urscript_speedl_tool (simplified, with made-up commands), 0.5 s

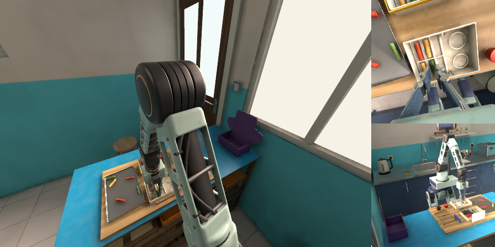R -144 625 369, 0 100 -1, 88 0 48, 15. Base. Camera 687, 0 51 86, 100 0 0

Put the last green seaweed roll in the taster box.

speedl(in_tool([0.082, -0.098, -0.076, 0.00, 0.01, -0.08]), a=5)
rq_move(216)
set_base([0.000, 0.000, 0.000])
